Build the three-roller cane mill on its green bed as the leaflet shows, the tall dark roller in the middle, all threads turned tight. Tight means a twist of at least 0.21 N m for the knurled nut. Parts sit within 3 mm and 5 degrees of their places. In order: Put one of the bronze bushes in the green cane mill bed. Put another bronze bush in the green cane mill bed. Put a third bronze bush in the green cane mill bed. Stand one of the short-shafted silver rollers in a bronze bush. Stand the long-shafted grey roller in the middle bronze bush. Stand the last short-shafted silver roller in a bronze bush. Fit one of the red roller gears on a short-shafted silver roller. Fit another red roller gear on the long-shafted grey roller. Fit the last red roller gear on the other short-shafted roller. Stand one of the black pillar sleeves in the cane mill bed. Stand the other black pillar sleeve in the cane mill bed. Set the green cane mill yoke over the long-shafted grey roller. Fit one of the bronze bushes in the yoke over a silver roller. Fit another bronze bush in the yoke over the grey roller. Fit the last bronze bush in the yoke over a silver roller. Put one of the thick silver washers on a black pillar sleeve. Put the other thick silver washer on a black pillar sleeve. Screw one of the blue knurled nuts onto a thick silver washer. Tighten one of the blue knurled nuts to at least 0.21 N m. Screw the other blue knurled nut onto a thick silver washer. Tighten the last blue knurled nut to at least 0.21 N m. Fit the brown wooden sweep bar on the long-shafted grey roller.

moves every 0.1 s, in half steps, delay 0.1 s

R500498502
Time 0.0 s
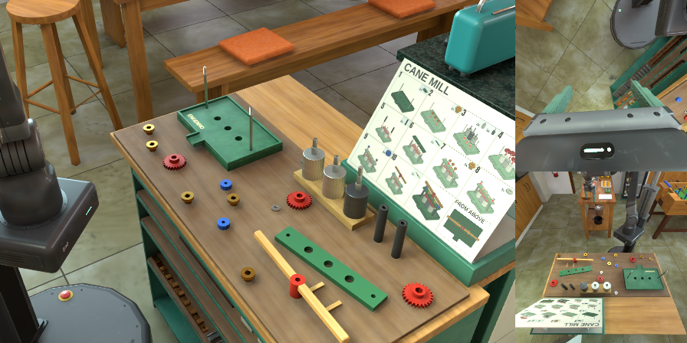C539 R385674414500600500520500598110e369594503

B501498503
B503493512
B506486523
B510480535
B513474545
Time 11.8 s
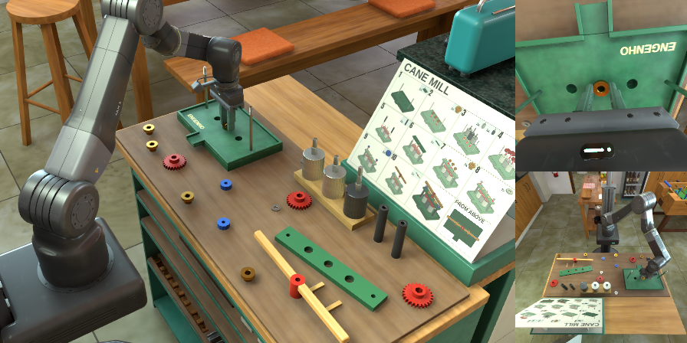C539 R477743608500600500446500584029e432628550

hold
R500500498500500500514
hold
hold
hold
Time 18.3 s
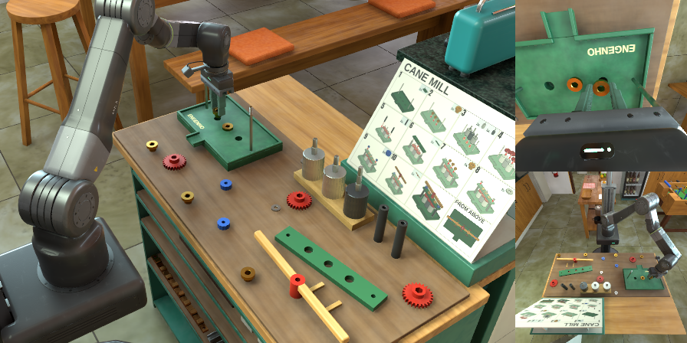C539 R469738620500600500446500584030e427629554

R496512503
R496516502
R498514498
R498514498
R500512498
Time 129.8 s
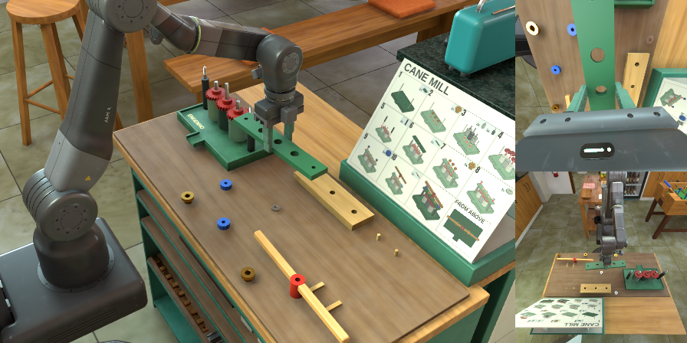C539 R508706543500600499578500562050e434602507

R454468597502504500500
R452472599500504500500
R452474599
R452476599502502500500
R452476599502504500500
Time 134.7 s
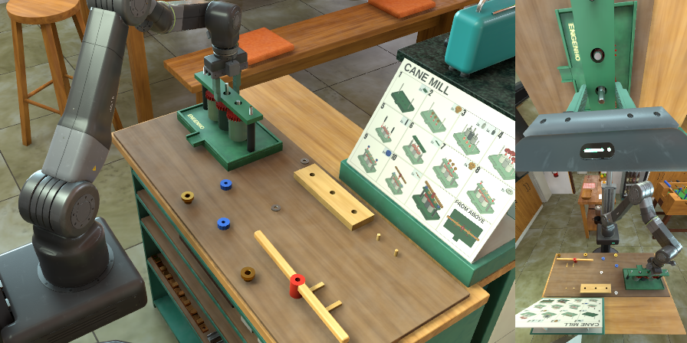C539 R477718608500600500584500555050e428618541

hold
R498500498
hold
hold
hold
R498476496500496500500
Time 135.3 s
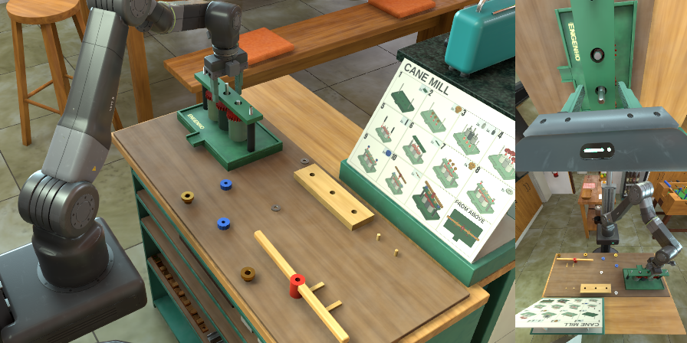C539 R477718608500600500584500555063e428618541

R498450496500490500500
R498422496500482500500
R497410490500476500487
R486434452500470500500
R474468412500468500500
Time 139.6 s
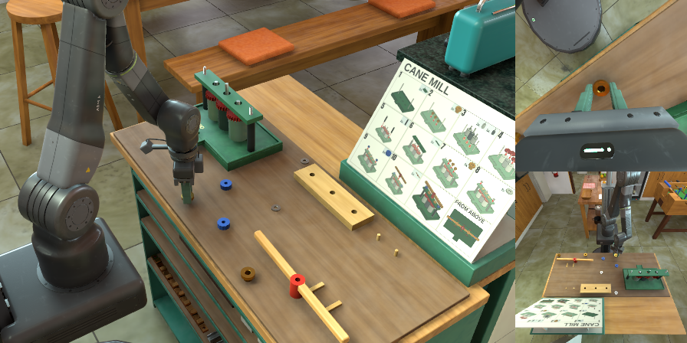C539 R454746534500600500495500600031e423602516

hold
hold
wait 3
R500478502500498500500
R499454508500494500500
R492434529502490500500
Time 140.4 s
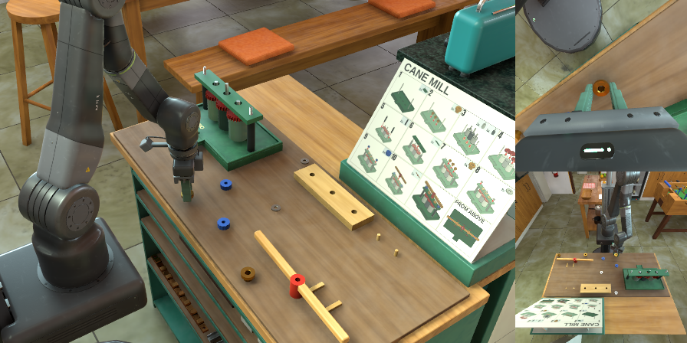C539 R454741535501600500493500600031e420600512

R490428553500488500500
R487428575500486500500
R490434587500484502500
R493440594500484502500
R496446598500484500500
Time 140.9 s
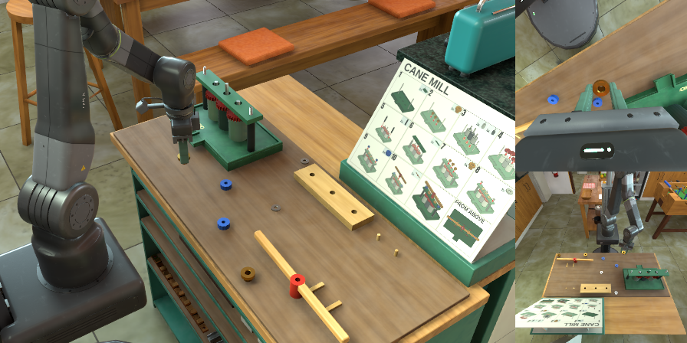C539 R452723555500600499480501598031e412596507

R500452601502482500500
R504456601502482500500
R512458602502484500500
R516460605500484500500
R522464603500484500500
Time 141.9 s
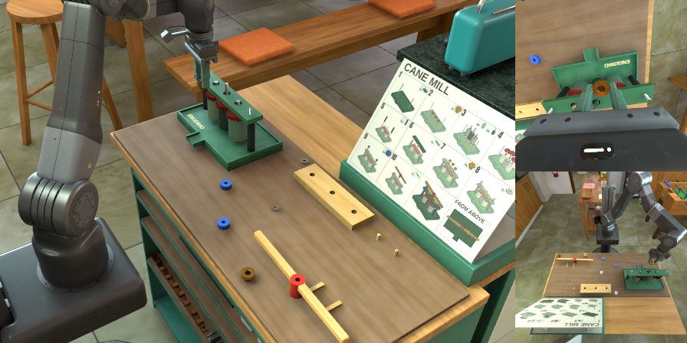C539 R463704610500600500451500587031e419612536

R535504565500488500500
R525516541502492498500
R512512518502496498500
R503502504
hold
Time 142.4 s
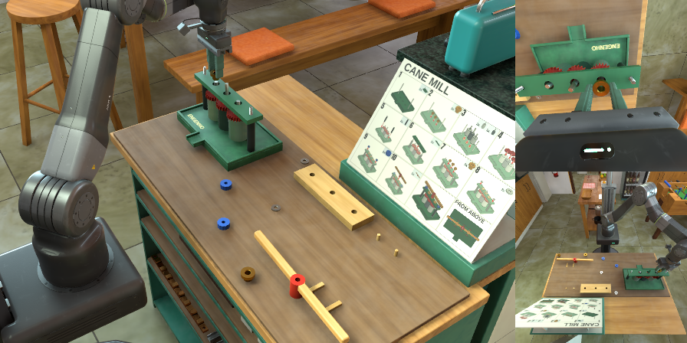C539 R469707621500600500446500584031e423620545

hold
hold
hold
R499498494
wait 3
R500502498
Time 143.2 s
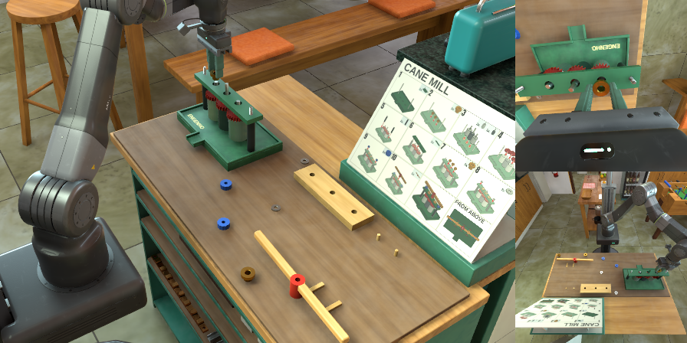C539 R469707621500600500446500584031e423619545

R498510498
R498514498
R498514498
R500514496
R500516496
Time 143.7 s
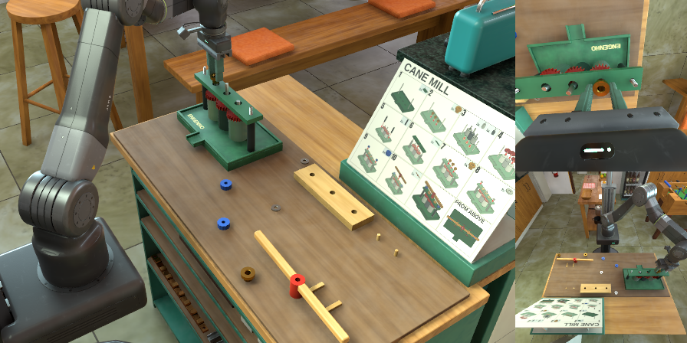C539 R469710621500600500446500584031e423620546

R500514498
R498512498
R498510496
R498508496
hold
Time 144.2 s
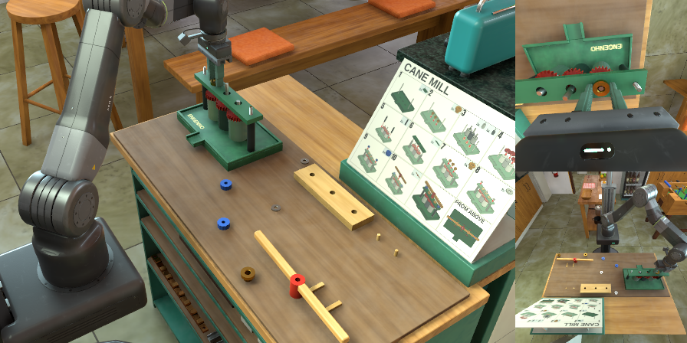C539 R469714621500600500446500584031e424621547

R500500498
hold
hold
R498500498500500500512
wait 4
R500498496
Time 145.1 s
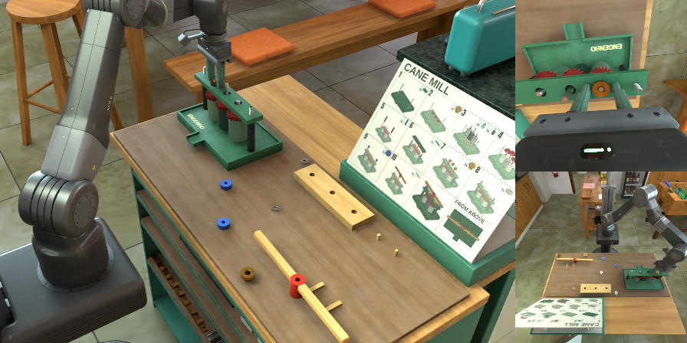C539 R469715621500600500446500584043e424621547

hold
hold
hold
R500474498
R498448498
R498422496
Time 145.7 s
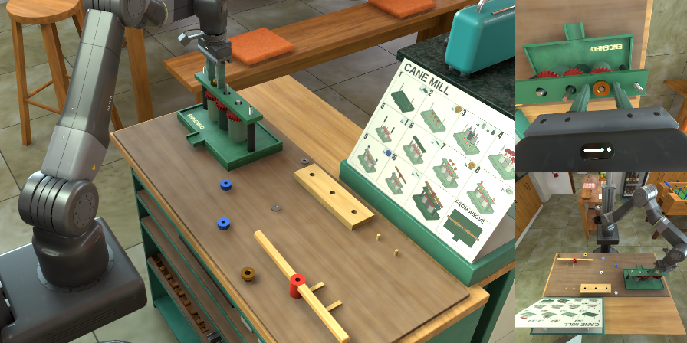C539 R469711621500600500446500584043e423620545

R502416486500500500507
R508434451
R515466411
R517488389
R517500387
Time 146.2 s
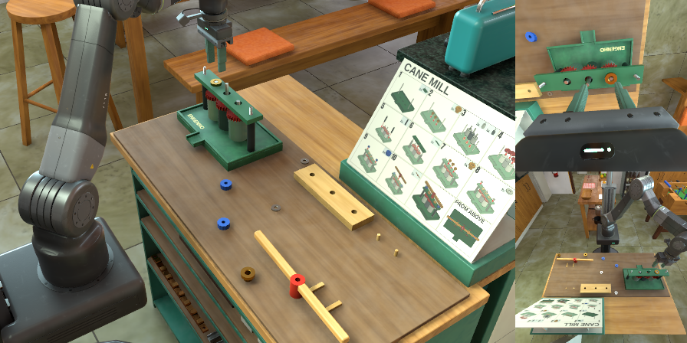C539 R471696608500600500446500584050e422609532

R517506389
R517510389
R517512387
R517512387
R517514387
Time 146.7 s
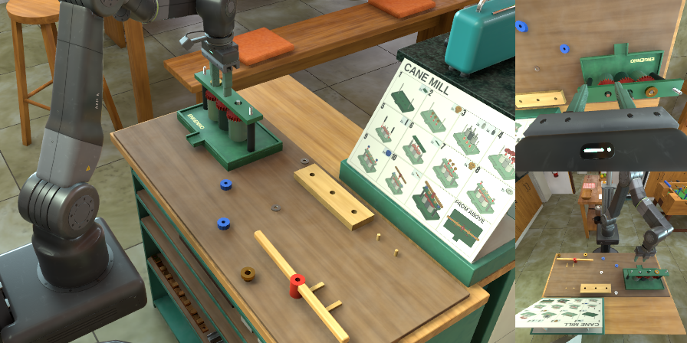C539 R476699579500600500446500584050e420600514

R517516389
R517518389
R517518389
R515520391
R515522391
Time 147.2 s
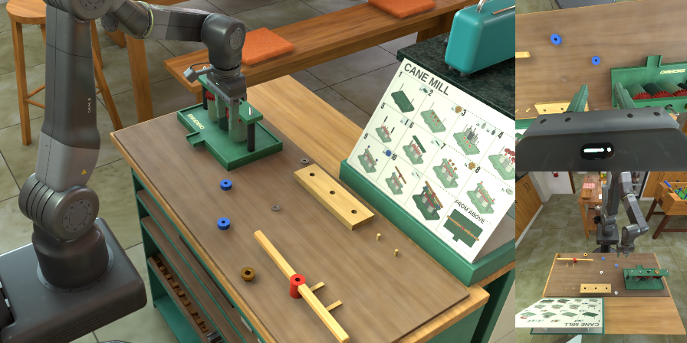C539 R481705546500600500446500584050e418596500

R517524391
R519524391
R517524391
R517526391
R517530393
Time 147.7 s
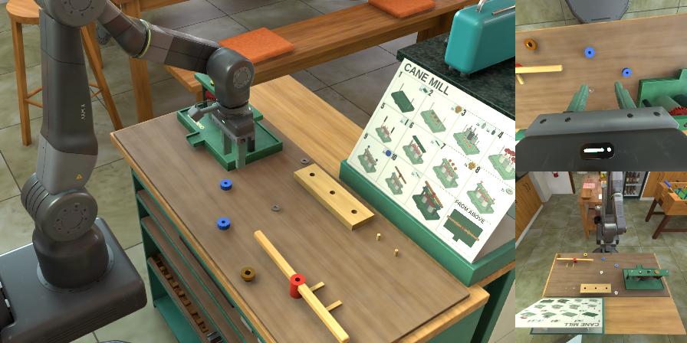C539 R485711520500600501446500584050e419594491

R518532395
R517534395
R517536395
R517540395
R518544399
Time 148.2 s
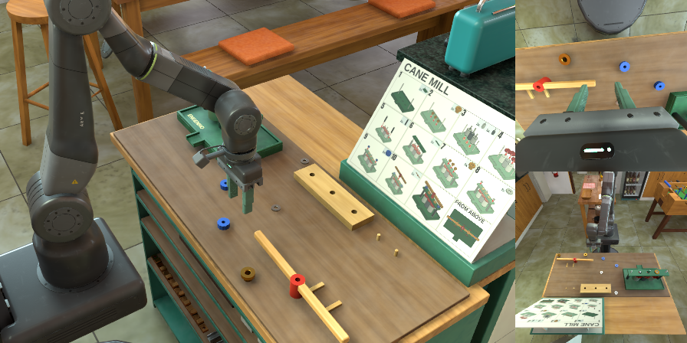C539 R490720492500600501446499584050e426595486

R517550407
R516554419
R511554443
R506546466
R502528486
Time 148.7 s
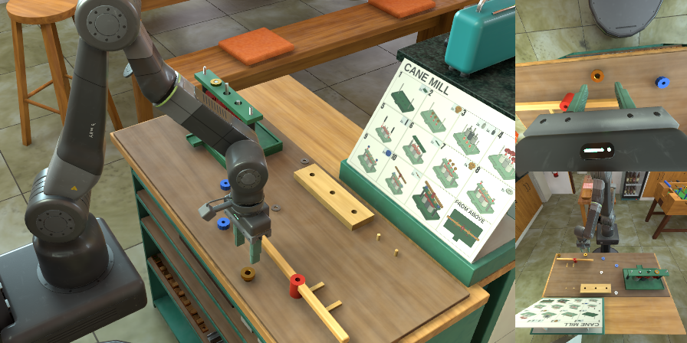C539 R493735471500600501446500584050e441600481

hold
hold
R500498502500500500500
hold
R498504500
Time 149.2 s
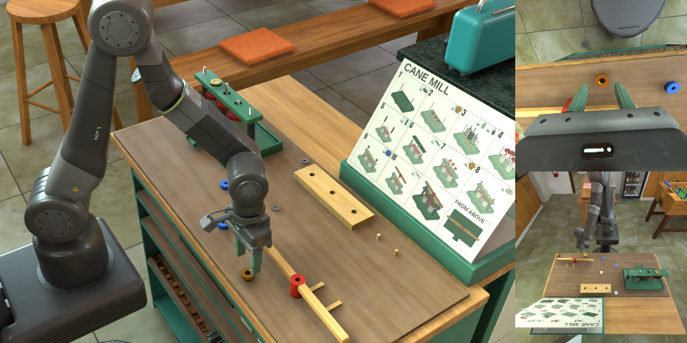C539 R494736470500600500446500584050e442601481

R498526502
R498548504
R498548502
R498530500
R498514500
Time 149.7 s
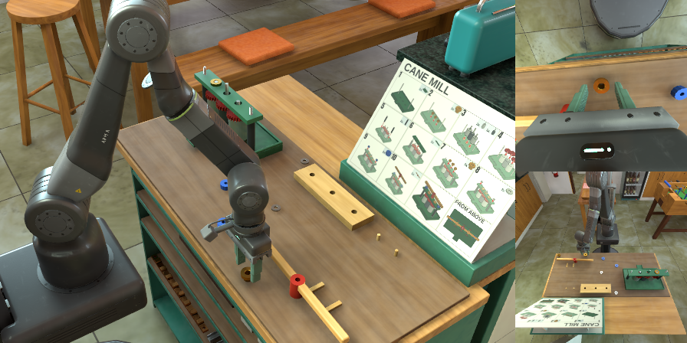C539 R493745471500600500446500584050e451605482

hold
hold
R498498502500500500460
R498498500500500500460
R498498500500500500460
hold
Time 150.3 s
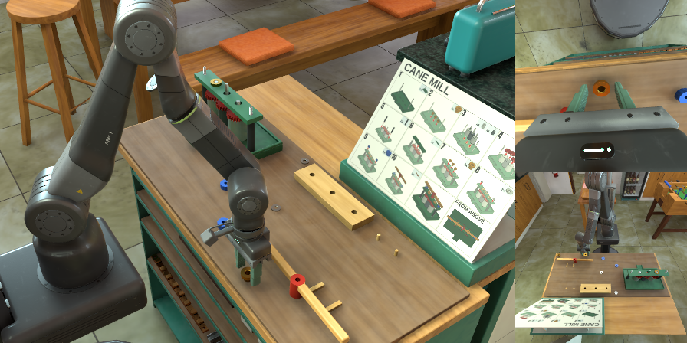C539 R493746471500600500446500584040e451605482

R498498502500500500460
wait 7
R498500502
hold
hold
hold
R497478506
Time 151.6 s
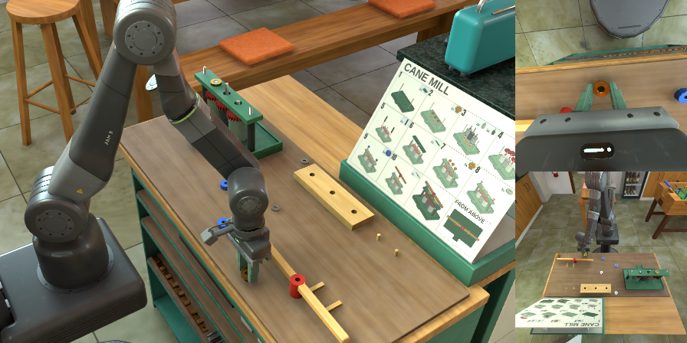C539 R493746471500600500446500584031e451605483

R496454514
R494436536
R491432559
R489434579
R487442591
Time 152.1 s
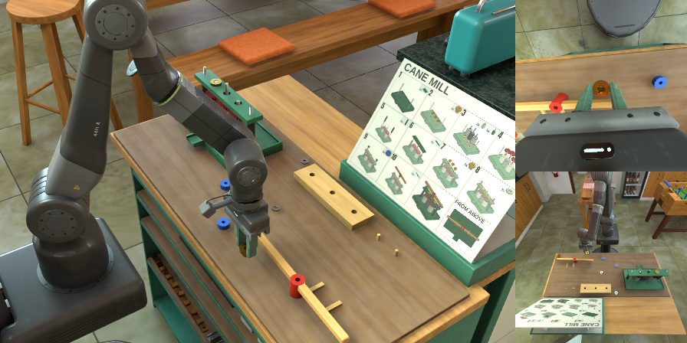C539 R492731483500600500446500584031e435598486

R486448597
R486452601
R488456603
R486460603
R485462605
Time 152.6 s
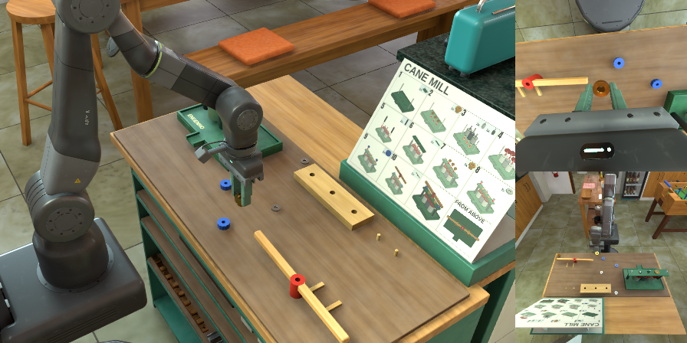C539 R489718509500600500446500584031e424596491

R485464605
R487468607
R487470607
R487470607
R485470607
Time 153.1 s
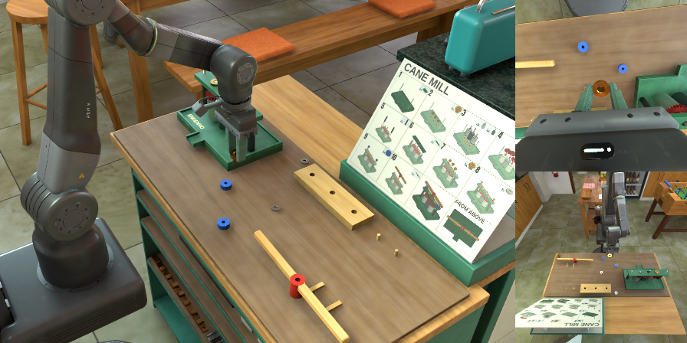C539 R485709538500600500446500584031e421596499

R485472607
R487474607
R487476607
R485478607
R485480607
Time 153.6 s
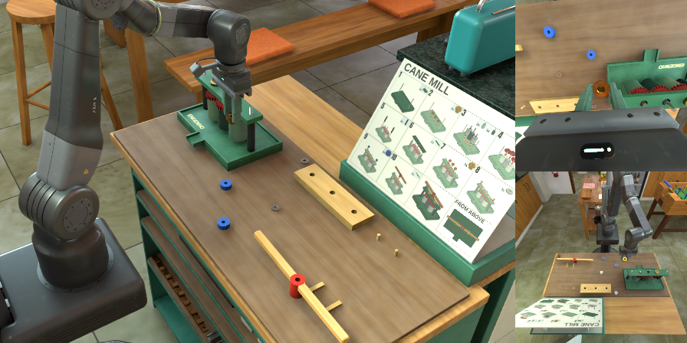C539 R482702567500600500446500584031e422600511

R487480607
R487482609
R485484607
R486490603
R487496595
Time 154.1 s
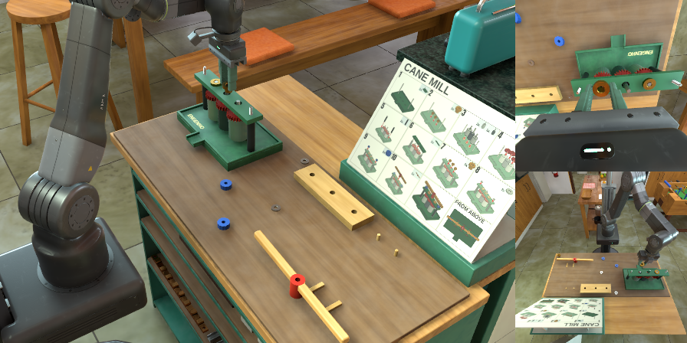C539 R478698596500600500446500584031e424608528

R489506573
R492512549
R497510522
hold
hold
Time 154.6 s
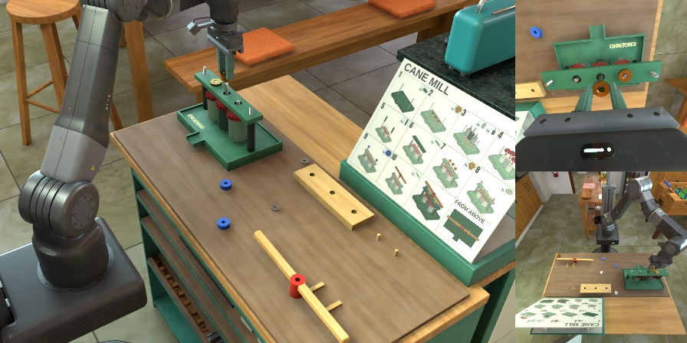C539 R477701608500600500446500584031e426614536

hold
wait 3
R501498494
hold
hold
hold
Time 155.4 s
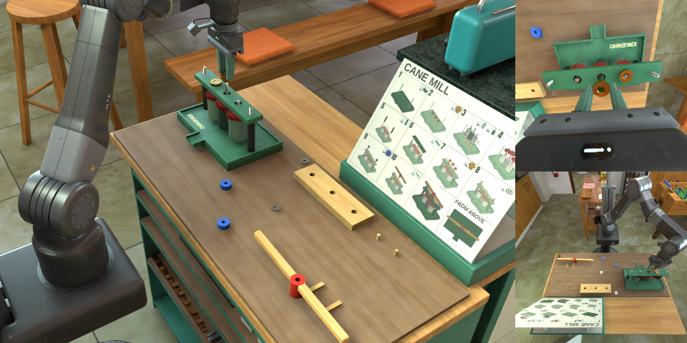C539 R477701608500600500446500584031e426613536

R498504498
R498510498
R498514498
R500518498
R500530498
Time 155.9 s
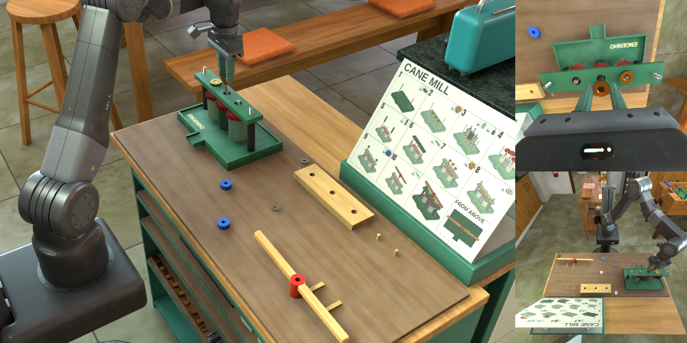C539 R477705608500600500446500584031e426614537

R500542496
R498536496
R498522498
R498514498
R500512496
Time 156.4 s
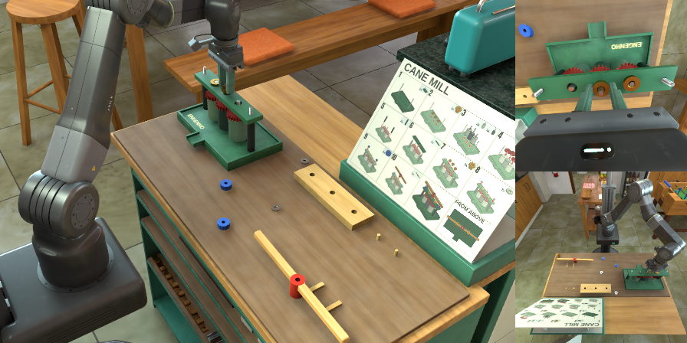C539 R477713608500600500446500584031e427616539

R500510496
R498508498
hold
hold
R500500498500500500512
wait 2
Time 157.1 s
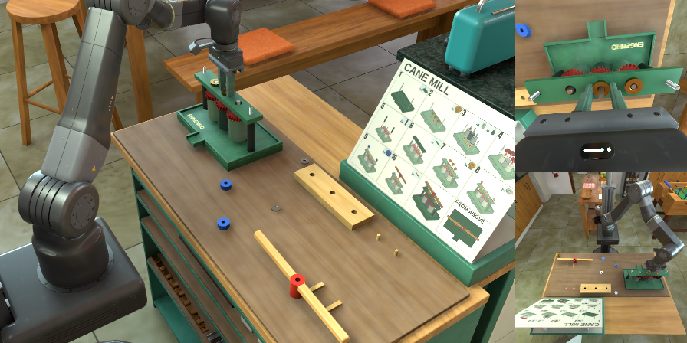C539 R477714608500600500446500584031e427617540

hold
hold
R498498496
hold
hold
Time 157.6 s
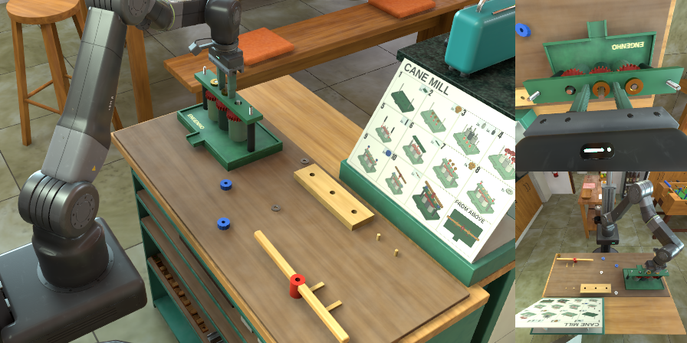C539 R477715608500600500446500584043e427617540

hold
R500476498
R500450498
R498424496
R501414488500500500507
R512434453
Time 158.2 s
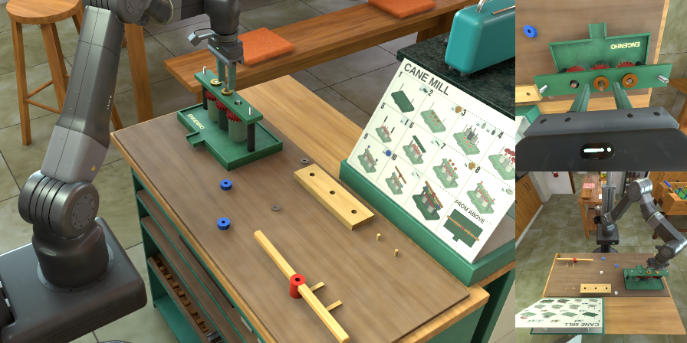C539 R477703608500600500446500584043e425613535

R522466414
R529486393
R529496391
R529502393
R529504393
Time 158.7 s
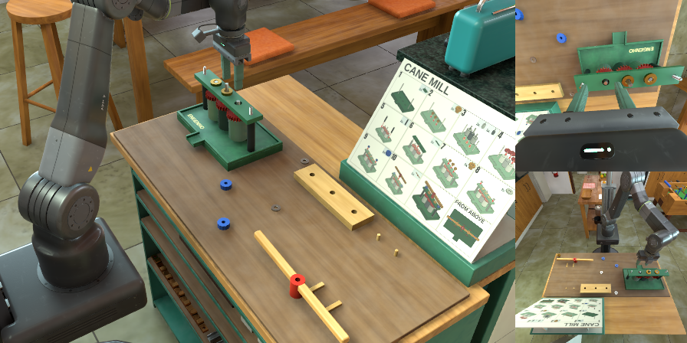C539 R483696585500600500446500584050e425604519

R529506391
R527508390
R527508392
R529508393
R529510393
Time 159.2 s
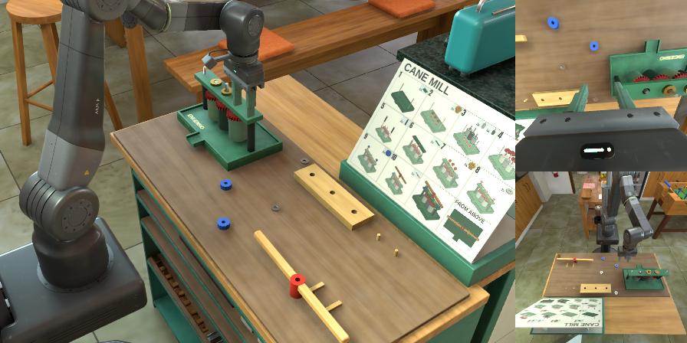C539 R491699556500600501446499584050e425599505

R527512392
R527512392
R529514393
R529514395
R529514395
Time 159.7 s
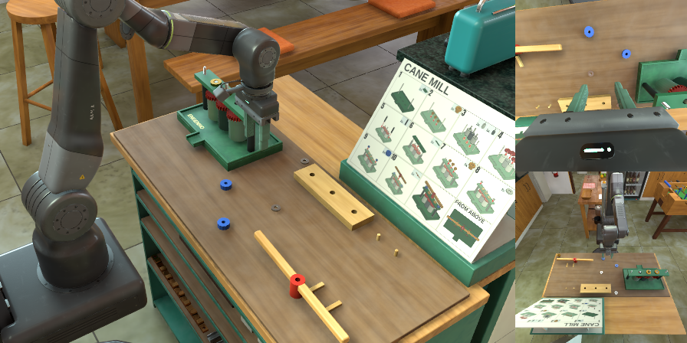C539 R500703525500600501446499584050e426597495

R527514394
R527516394
R529518395
R529518395
R529518395
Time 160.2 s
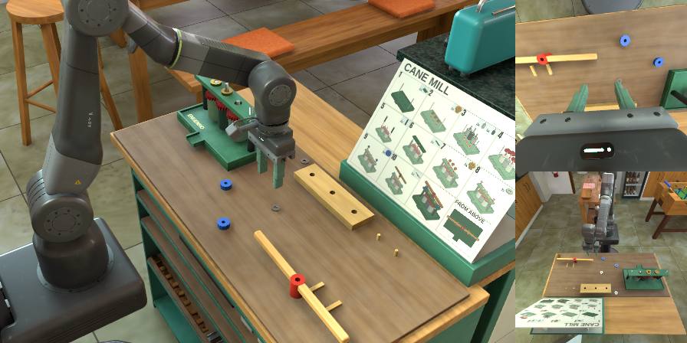C539 R507707499500600501446499584050e431597488

R529520395
R528520397
R528520397
R526522396
R528524397
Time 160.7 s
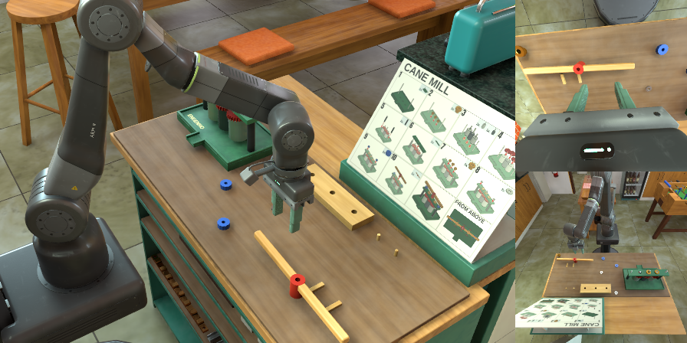C539 R515713468500600501446499584050e441600479

R528526397
R528526397
R526528398
R526530400
R526532400
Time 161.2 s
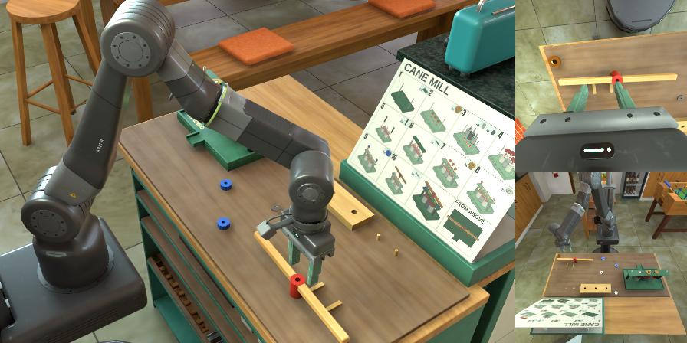C539 R522720443500600501446499584050e454607468

R526536402
R523542410
R520546420
R513546443
R508540467
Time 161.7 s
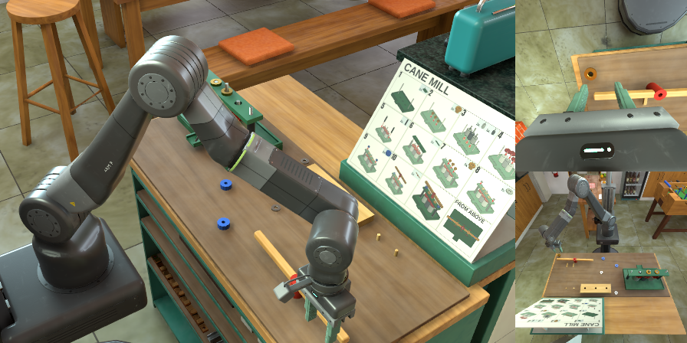C539 R529732419499600501446499584050e466618455

R504524486
hold
hold
hold
hold
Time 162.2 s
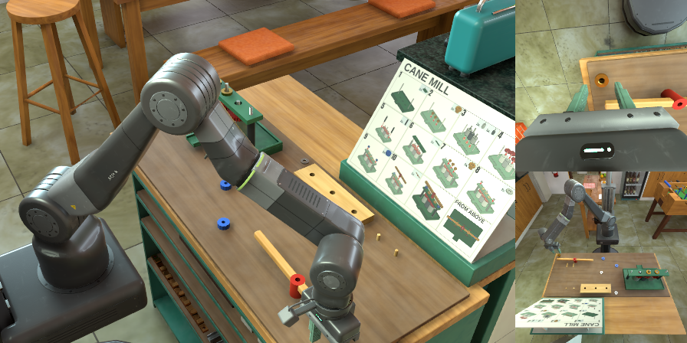C539 R530736416500600500446500584050e467620454

hold
R496498503
hold
hold
hold
R498524502
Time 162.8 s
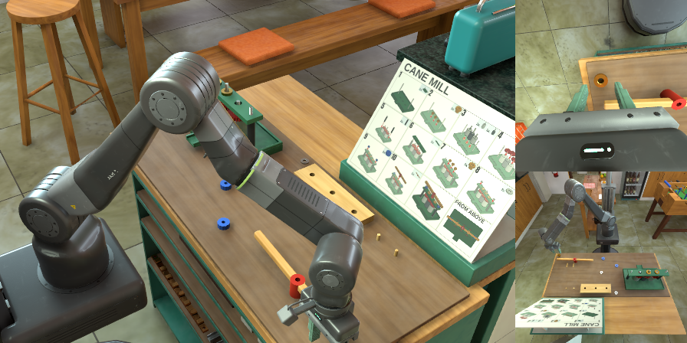C539 R529736416500600500446500584050e467620454

R500550502
R500550500
R500530500
R496512502
hold
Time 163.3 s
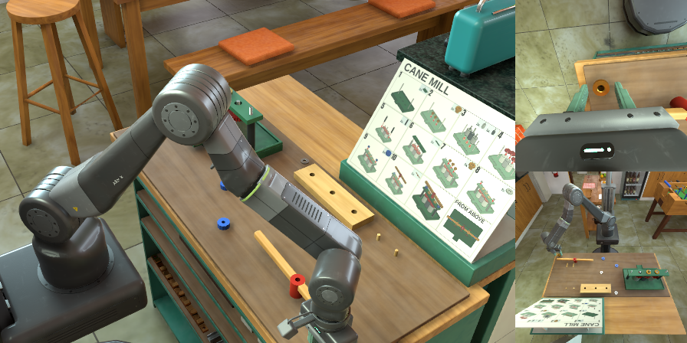C539 R530746416500600500446500584050e472624453

R498498500
R500498500500500500460
R498498500500500500460
R498498502500500498460
hold
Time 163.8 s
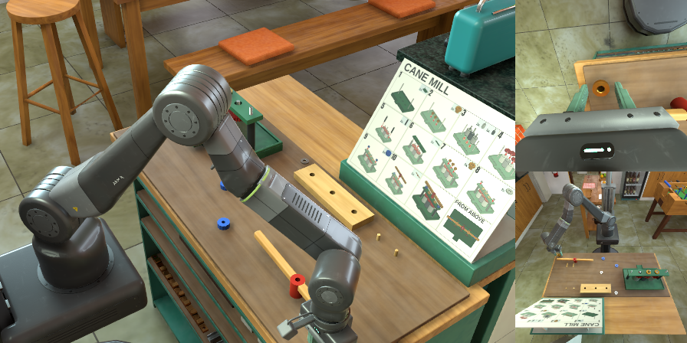C539 R530746416500600500446500584050e472624453

R498498500500500500500
R498498500500500500465
R498498500500500500500
hold
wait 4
R497476506
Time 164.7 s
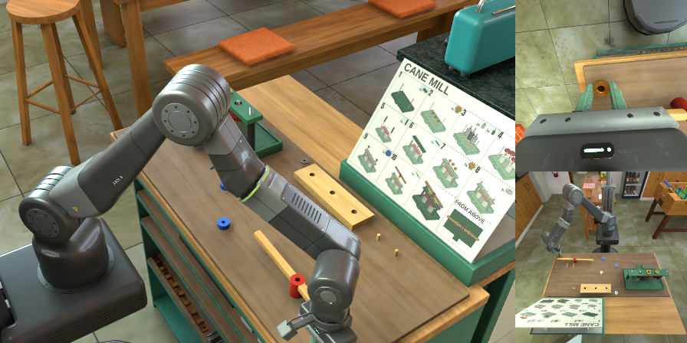C539 R530746416500600500446500584030e472624452

R494452513
R490434535
R483430558
R478432580
R475440592
